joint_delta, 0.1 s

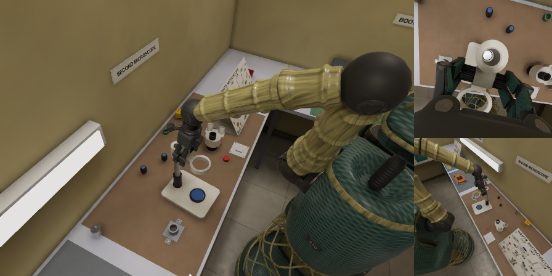R joints 163 -15 -54 134 -151 44 -5, 393 -515 274, 5 -13 -99, -92 -40 1, 80. Torso joints 546. Base. Camera 738 6 1020, -45 -53 -72, -80 59 7

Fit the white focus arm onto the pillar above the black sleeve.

R487499497506521492477484 T499 B500500500
